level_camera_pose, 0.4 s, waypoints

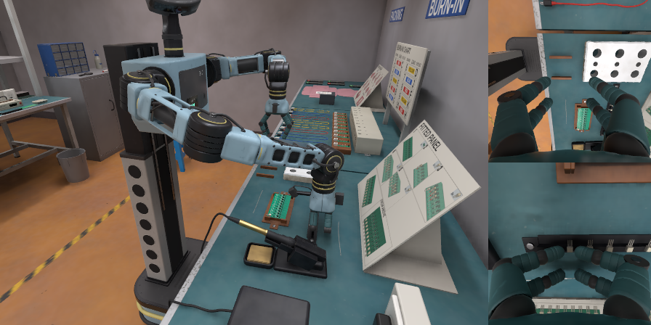R 214 517 618, 5 100 -2, 29 0 96, 11, tips 19 -14 109, 19 14 109, -19 14 109, -19 -14 109. L 116 354 965, 0 100 0, 96 0 -29, 54, tips 19 35 131, 19 -35 131, -19 -35 131, -19 35 131. Base. Camera 523, 0 44 90, 100 1 0
R553629405505600498529500596011t500500500i500500500m500500500r500500500 L529589491500600500596500471054t500500500i500500500m500500500r500500500 B500500500

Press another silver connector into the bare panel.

R553630405505600498529500596001t500505500i500495501m500495500r500505500 Lt500500499i500499500m500499500
